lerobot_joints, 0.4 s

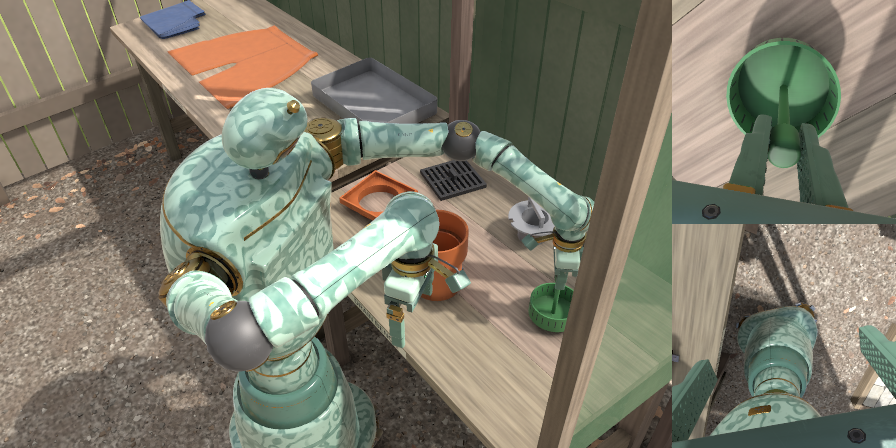R joints 134 31 -99 97 -98 118 -155, 443 -131 435, 0 0 -100, 0 -100 0, 110. L joints 97 31 -111 53 128 -87 60, 621 316 138, 0 0 -100, -26 97 0, 21. Torso joints 320. Base. Camera 710 -743 1250, -40 63 -67, 88 46 -10
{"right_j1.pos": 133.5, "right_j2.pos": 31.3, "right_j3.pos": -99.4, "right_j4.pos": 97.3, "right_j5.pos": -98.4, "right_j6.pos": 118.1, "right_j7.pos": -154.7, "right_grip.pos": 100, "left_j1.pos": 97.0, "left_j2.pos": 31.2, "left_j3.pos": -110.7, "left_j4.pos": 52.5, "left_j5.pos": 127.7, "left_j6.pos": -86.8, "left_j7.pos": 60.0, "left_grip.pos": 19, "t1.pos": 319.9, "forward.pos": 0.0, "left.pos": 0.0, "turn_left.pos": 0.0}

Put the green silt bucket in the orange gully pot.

{"right_j1.pos": 133.6, "right_j2.pos": 31.3, "right_j3.pos": -99.4, "right_j4.pos": 97.3, "right_j5.pos": -98.4, "right_j6.pos": 118.1, "right_j7.pos": -154.8, "right_grip.pos": 100, "left_j1.pos": 106.9, "left_j2.pos": 35.1, "left_j3.pos": -109.1, "left_j4.pos": 60.0, "left_j5.pos": 133.3, "left_j6.pos": -98.4, "left_j7.pos": 62.3, "left_grip.pos": 0, "t1.pos": 319.3, "forward.pos": 0.1, "left.pos": 0.2, "turn_left.pos": 0.0}
